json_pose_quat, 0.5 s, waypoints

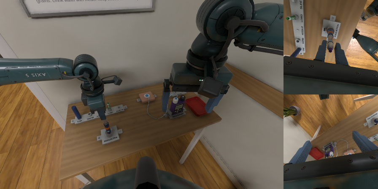R 334 -113 301, 0 0 -100, 0 100 0, 110. L 407 169 167, 0 0 -100, -94 -34 0, 23. Base. Camera 113 3 545, 74 2 -67, 3 -100 0
{"right": {"position": [0.334, -0.113, 0.301], "rotation": [0.000, 0.000, 1.000, 0.001], "gripper": 0.110}, "left": {"position": [0.407, 0.169, 0.167], "rotation": [0.000, 0.820, -0.572, 0.001], "gripper": 0.023}, "base": [0.000, 0.000, 0.000]}

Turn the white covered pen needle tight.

{"left": {"position": [0.407, 0.170, 0.167], "rotation": [0.000, 0.988, -0.153, 0.001]}}
